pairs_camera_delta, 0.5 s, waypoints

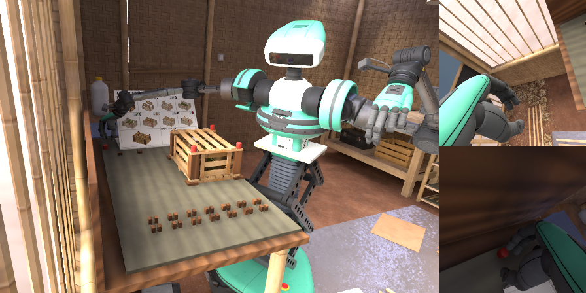R -524 -43 1342, -8 94 33, -89 -22 41, 30, tips 15 24 125, 24 69 125, 6 70 125, -10 40 66, -21 39 60. L 388 -22 710, -7 94 32, 65 -20 73, 25, tips 15 -27 125, 23 -67 125, 7 -66 126, -10 -40 66, -21 -39 59. Base. Camera 512, 8 -94 -32

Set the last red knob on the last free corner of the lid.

R: position x=-25 y=+14 z=+20 rotation rx=+0.0 ry=+7.0 rz=+3.1 grip=+1 thumb thumb_x=+0 thumb_y=-1 thumb_z=+0 ring ring_x=+0 ring_y=+0 ring_z=+0 little little_x=+0 little_y=+0 little_z=-1 | L: position x=+0 y=+0 z=+0 grip=-1 thumb thumb_x=+0 thumb_y=+0 thumb_z=+0 index index_x=+0 index_y=+0 index_z=+0 ring ring_x=+0 ring_y=+0 ring_z=+0 little little_x=+0 little_y=+0 little_z=+0 | base forward=+0 left=+0 turn_left=+0.0
